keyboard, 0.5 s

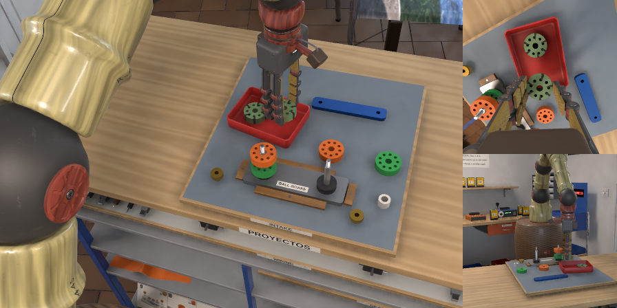R 35 769 737, 0 100 -1, 68 1 74, 47. Camera 868, -7 78 62, 100 9 0

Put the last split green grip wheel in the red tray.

> a5 f10 w10 q9 x9
